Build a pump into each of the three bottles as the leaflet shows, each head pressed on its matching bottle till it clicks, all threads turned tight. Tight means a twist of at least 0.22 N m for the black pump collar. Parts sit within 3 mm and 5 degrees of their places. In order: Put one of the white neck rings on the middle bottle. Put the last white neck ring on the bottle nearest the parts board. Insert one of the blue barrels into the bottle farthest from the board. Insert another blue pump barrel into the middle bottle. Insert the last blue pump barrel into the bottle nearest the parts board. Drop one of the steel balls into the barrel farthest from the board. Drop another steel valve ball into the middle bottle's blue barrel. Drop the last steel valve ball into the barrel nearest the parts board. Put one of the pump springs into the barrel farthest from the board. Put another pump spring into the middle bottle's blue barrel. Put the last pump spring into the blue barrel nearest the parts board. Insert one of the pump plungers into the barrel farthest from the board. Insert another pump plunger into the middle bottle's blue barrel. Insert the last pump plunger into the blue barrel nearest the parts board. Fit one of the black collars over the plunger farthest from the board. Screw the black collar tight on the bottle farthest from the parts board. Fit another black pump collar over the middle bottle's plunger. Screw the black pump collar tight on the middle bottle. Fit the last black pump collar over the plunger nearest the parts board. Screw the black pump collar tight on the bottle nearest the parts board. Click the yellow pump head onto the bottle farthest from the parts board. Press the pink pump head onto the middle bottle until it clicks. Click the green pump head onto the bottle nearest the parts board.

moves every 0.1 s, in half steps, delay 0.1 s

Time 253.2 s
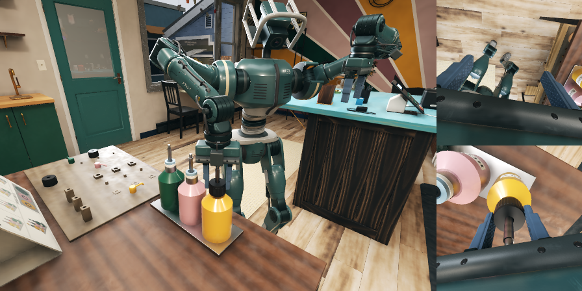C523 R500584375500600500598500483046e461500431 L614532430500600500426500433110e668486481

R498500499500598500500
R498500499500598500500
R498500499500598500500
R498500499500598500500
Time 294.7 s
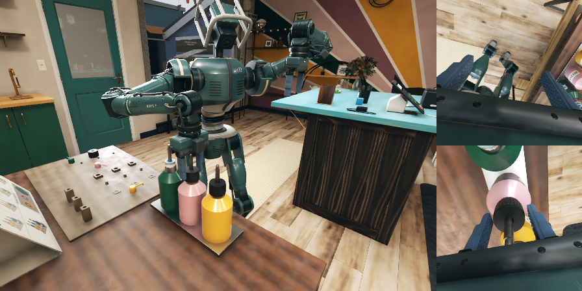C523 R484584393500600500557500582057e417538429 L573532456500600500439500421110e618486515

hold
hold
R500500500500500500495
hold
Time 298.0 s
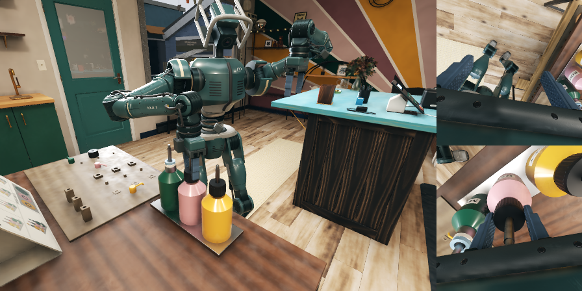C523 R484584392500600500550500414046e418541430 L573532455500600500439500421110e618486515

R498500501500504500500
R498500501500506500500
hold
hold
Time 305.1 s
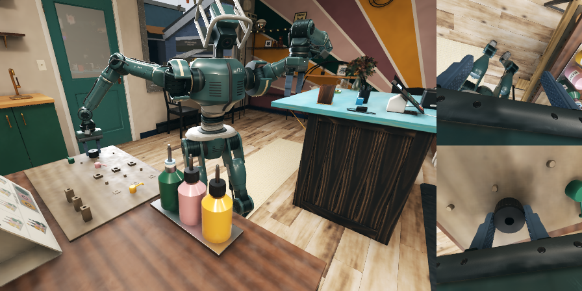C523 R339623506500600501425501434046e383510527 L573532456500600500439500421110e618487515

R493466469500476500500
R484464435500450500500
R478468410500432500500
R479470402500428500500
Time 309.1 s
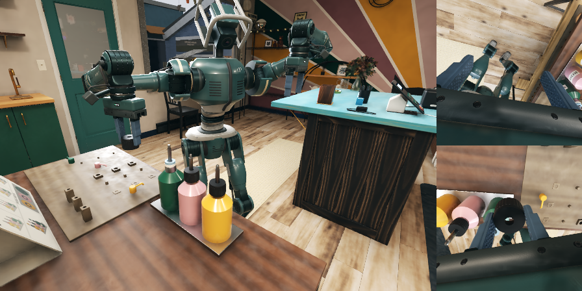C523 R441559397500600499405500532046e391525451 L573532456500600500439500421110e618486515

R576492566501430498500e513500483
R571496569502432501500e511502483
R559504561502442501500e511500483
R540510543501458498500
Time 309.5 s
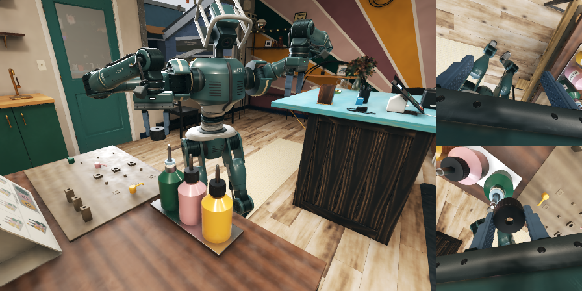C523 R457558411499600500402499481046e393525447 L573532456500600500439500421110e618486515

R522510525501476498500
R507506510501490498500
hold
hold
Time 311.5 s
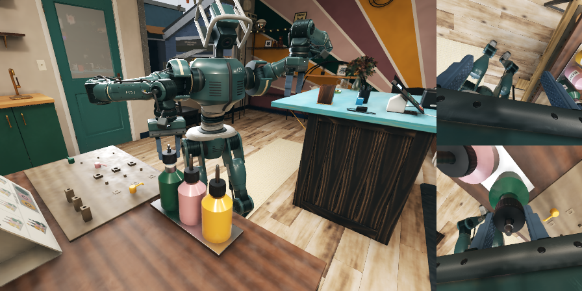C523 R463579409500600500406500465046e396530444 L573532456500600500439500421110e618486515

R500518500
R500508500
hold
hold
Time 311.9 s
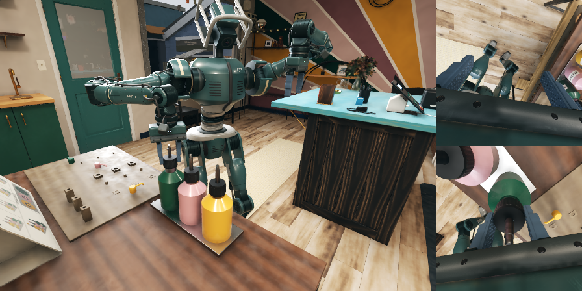C523 R464582409500600500406500465046e396531445 L573532456500600500439500421110e618486515

hold
R498504499
R498508499
R500500500
R498500499
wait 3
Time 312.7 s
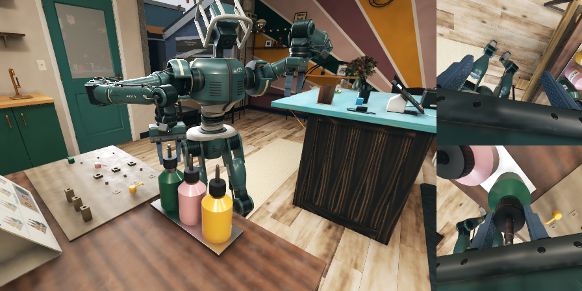C523 R464582409500600500406500465045e396531445 L573532456500600500439500421110e618486515

hold
R498500499500500500504
R498500499500508500500
R498500499500548500500
R498500499500592500500
R498500499500614500500
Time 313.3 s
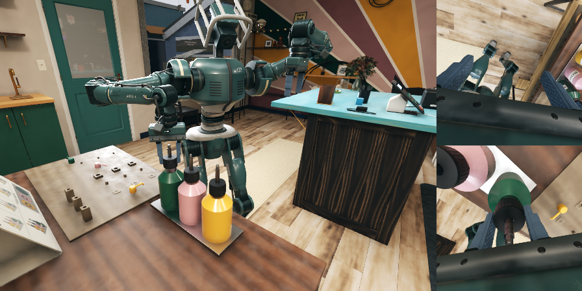C523 R464582409500600500401500488045e396531445 L573532456500600500439500421110e618486515

R498500499502618501500
R498500499502616501500
R498500499500616500500
R498500499501618502500
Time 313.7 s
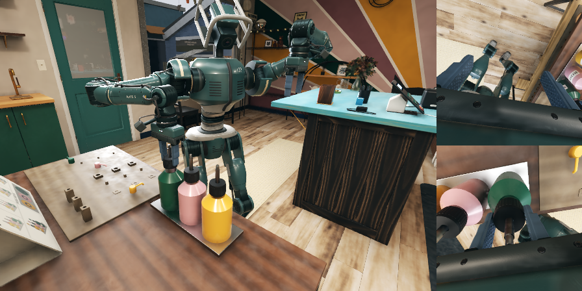C523 R464582409500600500427500568046e396532445 L573532456500600500439500421110e618486515

R498500499501618502500e503496497
R498500499501618502500
R499500498502618501500
R499500498502618501500
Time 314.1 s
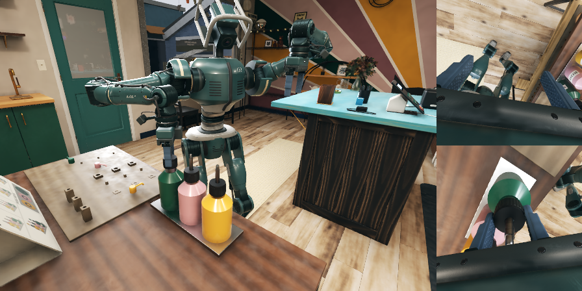C523 R463582409500600500505500600046e396531445 L573532456500600500439500421110e618486515

R499500498502618501500
R499500498502618501500
R499500498502616501500
R499500498500616500500e500496500
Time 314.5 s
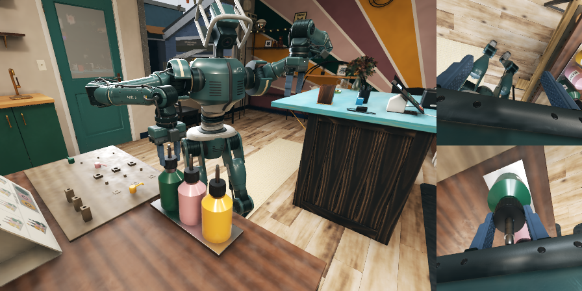C523 R463583410500600501580500560046e396532445 L573532456500600500439500421110e618486515

R499500498500616500500
R499500498500618500500
R499500498499618502500
R497500497499616502500
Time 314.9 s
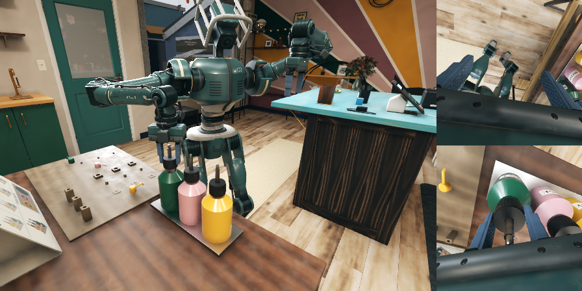C523 R464583410501600501598500478046e396532445 L573532456500600500439500421110e618486515

R497500497501618502500
R497500497501618502500
R497500497501618502500e501494498
R497500497499618502500
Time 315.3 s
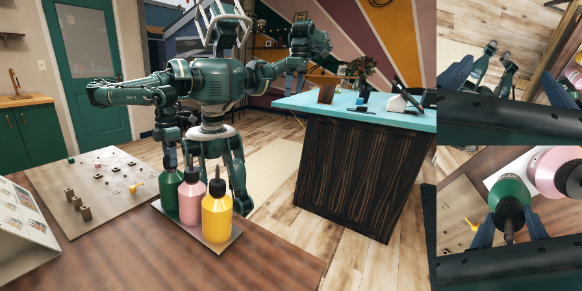C523 R464583410501600500547500412046e396533445 L573532456500600500439500421110e618486515

R497500497499610502500
R497500497502570501500
hold
R497500497500504500500
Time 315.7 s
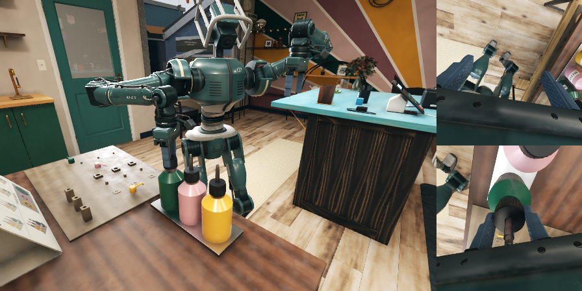C523 R464583409501600500485500401046e396532445 L573532456500600500439500421110e618486515

hold
R500500500
hold
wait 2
R498500499500500500512
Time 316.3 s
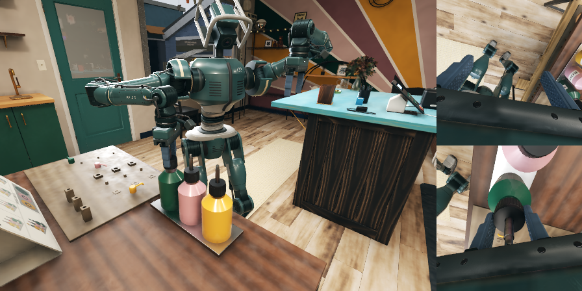C523 R464583409501600500485500401046e396532445 L573532456500600500439500421110e618486515

hold
hold
hold
R502500501500496500500
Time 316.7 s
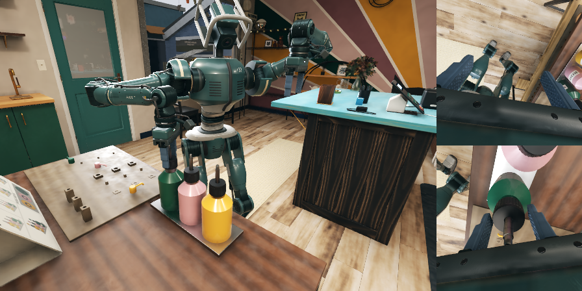C523 R463583409501600500484500401058e396532445 L573532456500600500439500421110e618486515

R500500500500462500500
R500500500500420500500
R500500500500396500500
R500500500500390500500
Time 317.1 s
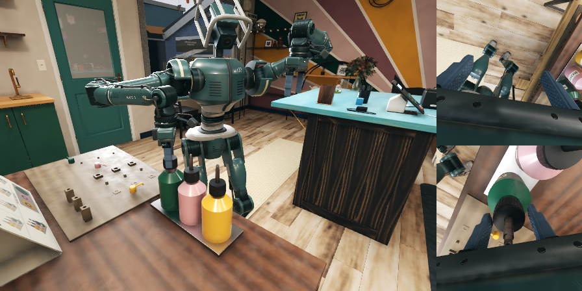C523 R463583409500600500523500403058e396532445 L573532456500600500439500421110e618486515

R500500500500390500500
R500500500498390499500
R500500500498390499500
R500500500500390500500e501492498
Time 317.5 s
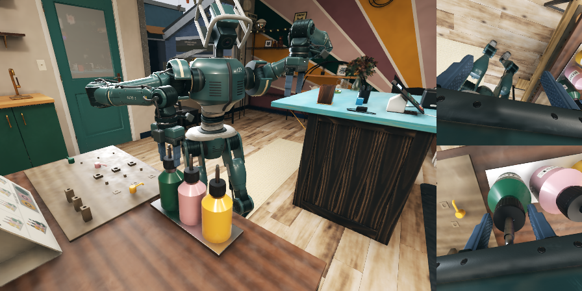C523 R463583409500600500587500451058e396533445 L573532456500600500439500421110e618486515

R500500500500390500500
R501500498501390498500
R500500500501390498500
R500500500500390500500
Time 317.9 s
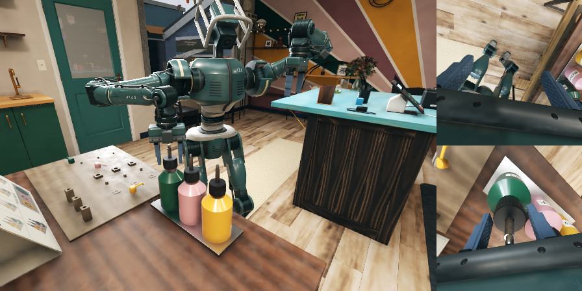C523 R464583409500600501595500531058e396532445 L573532456500600500439500421110e618486515

R500500500500390500500
R500500500500390500500
R500500500498390499500
R500500500498390499500
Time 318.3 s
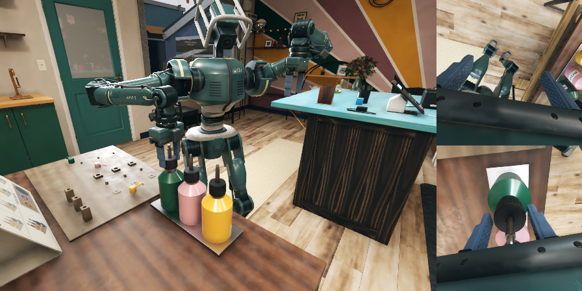C523 R463583409500600501542500591058e396532445 L573532456500600500439500421110e618486515

R500500500500390500500
R500500500500390500500e501490498
R500500500501390498500
R500498500501390498500
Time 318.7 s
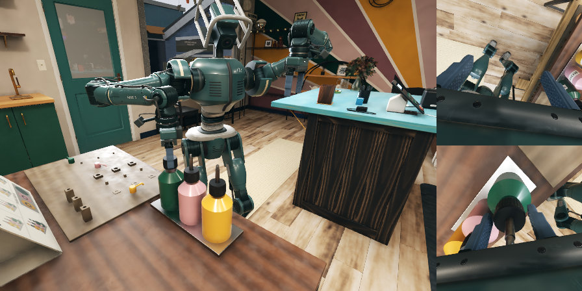C523 R464583409500600500462500593058e396532444 L573532455500600500439500421110e618487515

R499500502500390500500
R500500500498390499500
R500500500498390499500
R500500500500388500500
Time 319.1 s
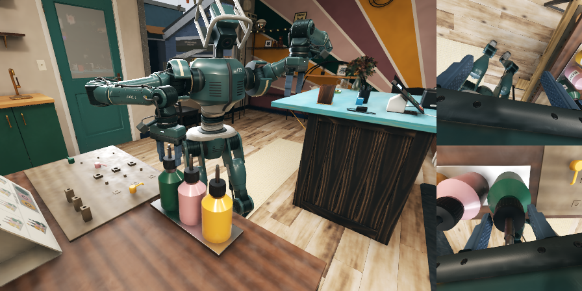C523 R464583409500600500406500535058e396532445 L573532456500600500439500421110e618487515

R500500500500390500500
R500500500501390498500
R500500500501390498500
R500500500501394498500
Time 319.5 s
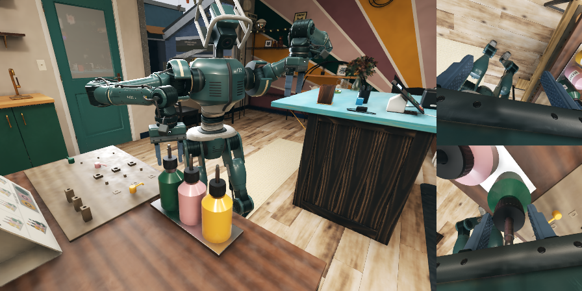C523 R464583409500600501411500455058e396532445 L573532456500600500439500421110e618487515

R500500500500426500500
R500500500498470499500
hold
R500500500500500500500
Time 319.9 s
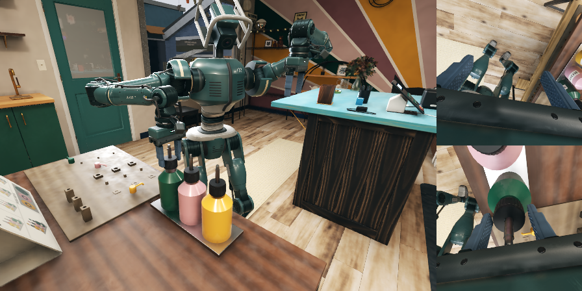C523 R464583409500600500438500422058e396532445 L573532456500600500439500421110e618487515

hold
R500500500500500500495
hold
R500500500500502500495
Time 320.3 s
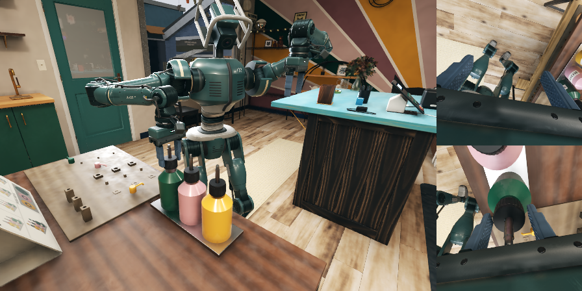C523 R464583409500600500438500422053e396532445 L573532456500600500439500421110e618487515

R500500500500502500495
R500500500500500500500
R500500500500500500495
hold
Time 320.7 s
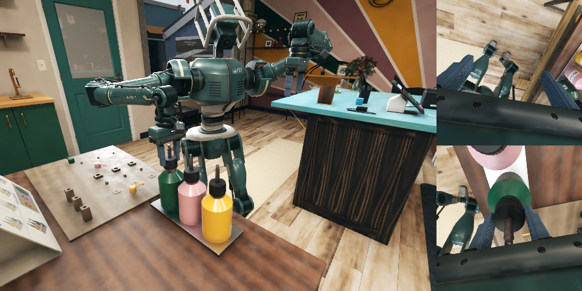C523 R464583409500600500437500422046e396532445 L573532456500600500439500421110e618487515

hold
R500500500500502500495e500494500
R500500500500536500500e500494500
R500500500500580500500
R500500500502604501500
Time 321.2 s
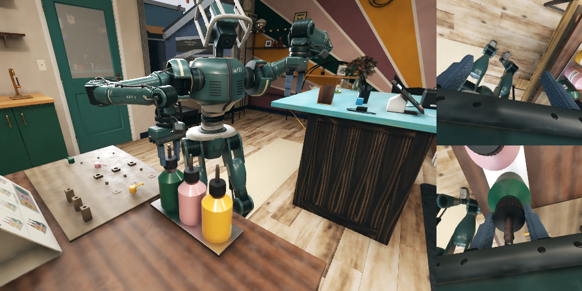C523 R464583409500600500429500429046e396531445 L573532456500600500439500421110e618486515

R500500500502610501500
R500500500499610502500
R500500500499610502500
R500500500500610500500
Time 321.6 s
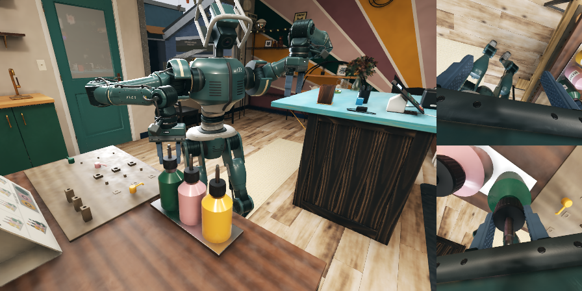C523 R464583409500600500400500501046e396532445 L573532456500600500439500421110e618486515

R500500500502612501500e501492498
R500500500502612501500
R502500501501610502500
R502500501501610502500
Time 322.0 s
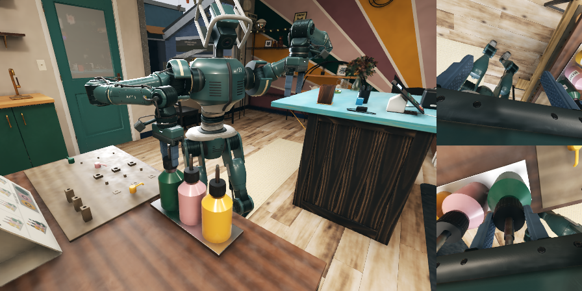C523 R464583409500600500433500574046e396531445 L573532456500600500439500421110e618486515

R502500501502610501500
R502500501502610501500
R502500501500610500500
R502500501500610500500
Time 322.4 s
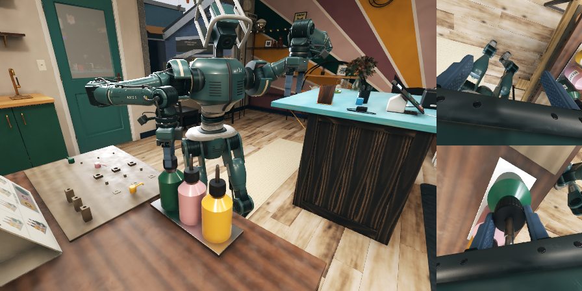C523 R464583409499600500508500600046e396532445 L573532456500600500439500421110e618486515

R502500501500610500504
R502500501500610500500
R502500499500610500500
R502500499500610500500e501494498
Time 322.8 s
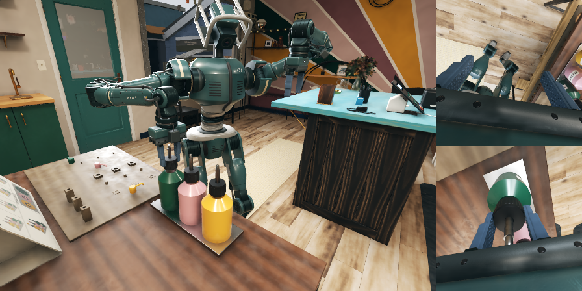C523 R464583409499600500579500562045e396533445 L573532455500600500439500421110e618486515

R502500499500610500500
R501500498500610500500
R501500498500610500500
R501500498500612500500
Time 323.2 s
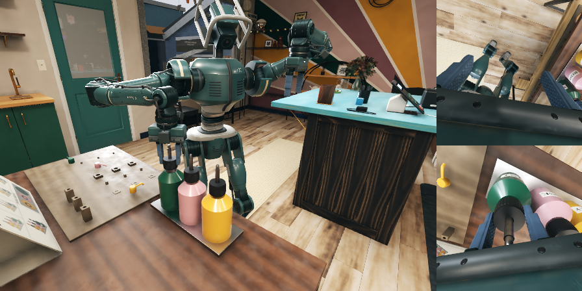C523 R464583409500600500599500485045e396532445 L573532456500600500439500421110e618487515

R501500498502612501500
R501500498502610501500
R501500498500610500500
R501500498499612502500
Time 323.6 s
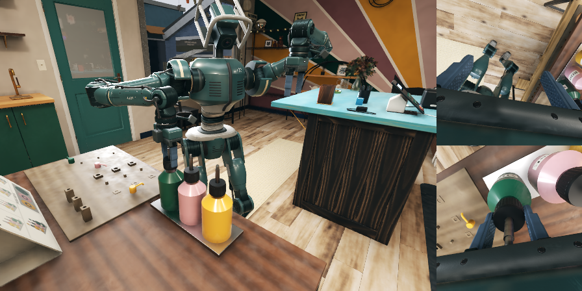C523 R464583409500600500556500417045e396533445 L573532456500600500439500421110e618487515

R500500500501608502500
R500500500500574500500e500494500
R501500498500530500500
hold
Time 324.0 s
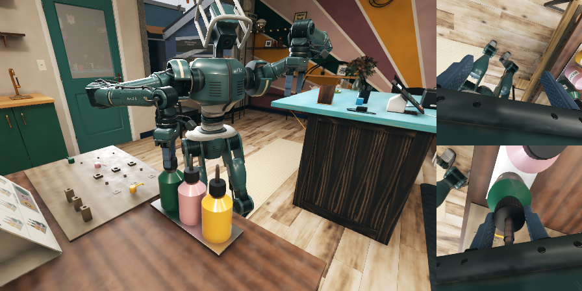C523 R464583409500600500488500401045e396533445 L573532455500600500438500421110e618486515

hold
R501500498500500500512
hold
hold
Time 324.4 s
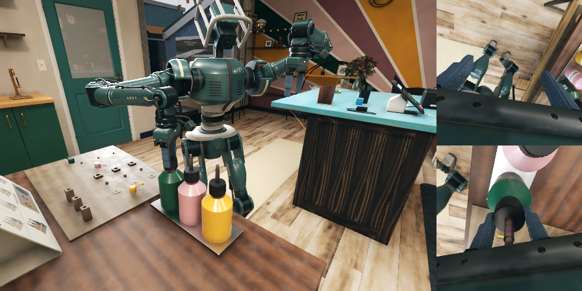C523 R464583409500600500485500401047e396533445 L573532456500600500439500421110e618486515

hold
R499500502500498500500
R499500502500464500500
R500500500501420498500
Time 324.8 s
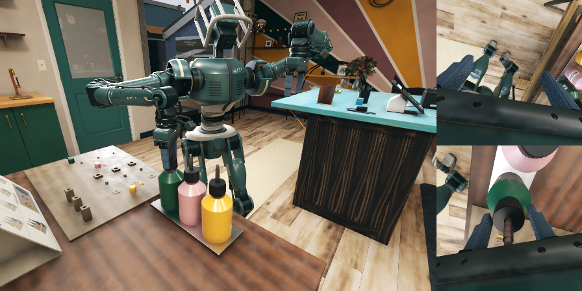C523 R464583409500600500485500401057e396533444 L573532456500600500439500421110e618486515

R500500500501394498500
R500500500500390500500
R500500500500390500500
R500500500500388500500
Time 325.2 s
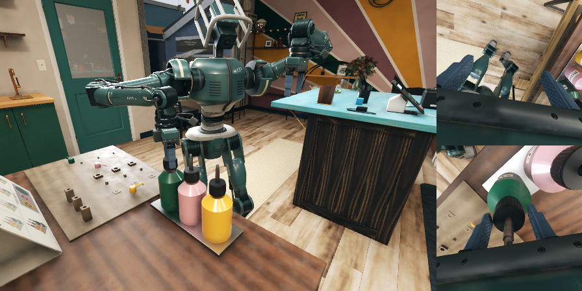C523 R464583409500600500552500414057e396533445 L573532456500600500439500421110e618486515

R500500500501388498500
R502500501501390498500e498492499
R500500500498392499500
R500500500498390499500
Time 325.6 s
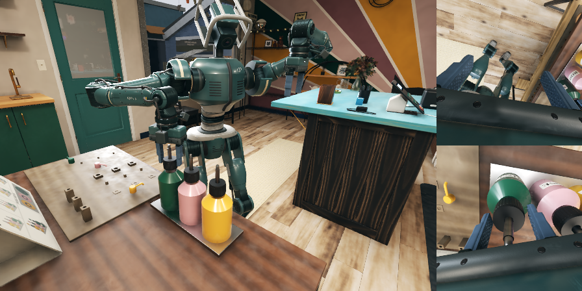C523 R464583409500600501598500480057e396532444 L573532456500600500439500421110e618487515

R499500502500390500500
R500500500500390500500
R500500500500390500500
R500500500500388500500
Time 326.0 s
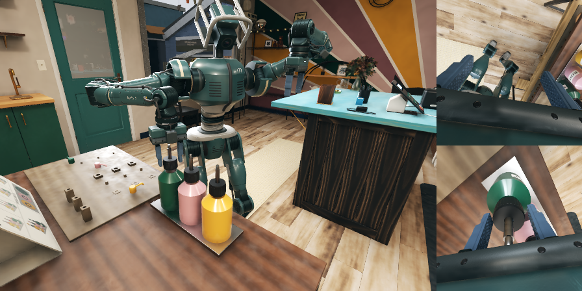C523 R464583409500600500582500558057e396532445 L573532456500600500439500421110e618487515

R500500500500390500500
R500500500500390500500
R500500500501390498500e500494500
R500500500501390498500
